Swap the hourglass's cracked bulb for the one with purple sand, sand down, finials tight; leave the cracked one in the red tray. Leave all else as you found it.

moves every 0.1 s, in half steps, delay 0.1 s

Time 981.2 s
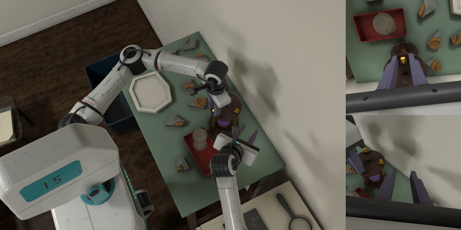C564 R545776368540563566586500448035e525770258 L517799399500600500444500583027e447745424

L500500500500384500500
L500500500500384500500
L500500500500382500500e500492500
L500500500500382500500
L500500500498384499500
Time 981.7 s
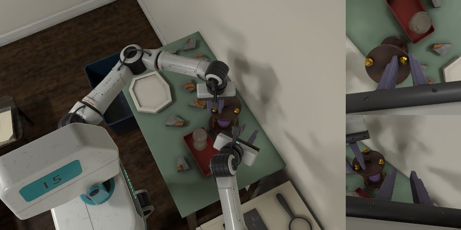C564 R545776368540563566586500448035e525770258 L517799399500600501401500486027e447745424

L500500500498384499500
L500498500500384500500
L500498500500384500500
L500500500500384500500
L500500500500384500500
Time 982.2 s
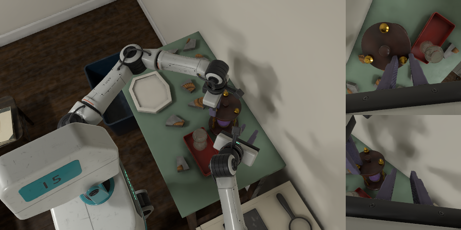C564 R545777368540563566586500448035e525770258 L517798399500600499479499402027e447744424

L500500500502384501500e498492499
L500500500502382501500
L500500500500382500500
L500500500500384500500
L500500500500384500500
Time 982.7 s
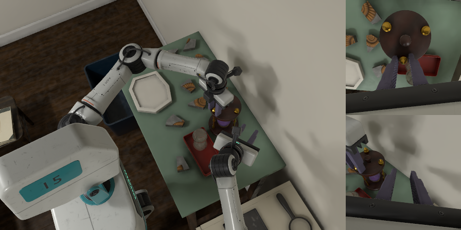C564 R545776368540563566586500448035e525770258 L517798399500600500572500431027e447743424

L500500500500384500500
L500500500500384500500
L500500500500384500500
L500498500500384500500
L500498500500402500500e498488499
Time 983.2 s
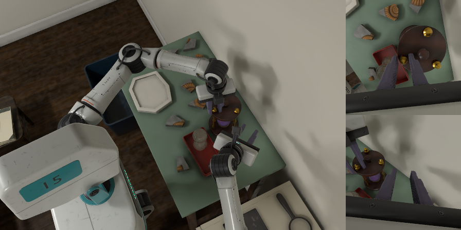C564 R545776368540563566586500448035e525770258 L517798399500600500594500534027e447743424

L500500500500446500500
hold
hold
L500500500500502500473
hold
hold
